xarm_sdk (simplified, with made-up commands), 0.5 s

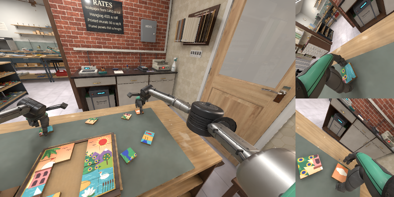R 745 -217 45, 0 1 -100, 100 0 0, 73, tips 15 3 125, 24 90 126, 6 91 126, -10 40 66, -21 39 60. L 727 336 30, -7 16 -98, -92 -38 0, 67, tips 15 -7 124, 24 -89 126, 6 -89 125, -10 -40 66, -22 -39 59. Base. Camera 147 -34 468, 82 -34 -47, -36 -93 5
right.set_servo_cartesian([745.0, -217.0, 45.2, -179.8, -0.3, 90.2])
right.set_gripper_position(646)
right.move_thumb(14.9, 2.7, 124.6)
right.move_index(23.6, 90.5, 125.6)
right.move_middle(6.3, 90.9, 125.5)
right.move_ring(-10.0, 40.2, 66.1)
right.move_little(-21.2, 38.7, 59.7)
left.set_servo_cartesian([727.0, 335.6, 30.3, 179.8, 10.2, -67.5])
left.set_gripper_position(596)
left.move_thumb(14.9, -6.7, 124.3)
left.move_index(23.8, -89.1, 125.6)
left.move_middle(6.2, -89.0, 125.3)
left.move_ring(-9.7, -40.2, 65.7)
left.move_little(-21.5, -38.7, 59.0)
base.move(0.0, 0.0, 0.0)

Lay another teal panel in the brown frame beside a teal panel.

right.set_servo_cartesian([745.0, -217.0, 45.3, -179.8, -0.3, 90.2])
right.set_gripper_position(650)
right.move_thumb(15.0, 2.4, 124.6)
right.move_index(23.6, 91.3, 125.6)
right.move_middle(6.3, 91.1, 125.7)
right.move_ring(-10.0, 40.3, 65.7)
right.move_little(-20.5, 38.8, 59.3)
left.set_servo_cartesian([727.4, 334.9, 25.5, 179.9, 10.1, -67.4])
left.set_gripper_position(512)
left.move_thumb(14.9, -13.6, 124.4)
left.move_index(23.8, -83.4, 125.5)
left.move_middle(6.1, -81.5, 125.3)
left.move_ring(-9.9, -40.2, 66.0)
left.move_little(-20.7, -38.6, 59.3)
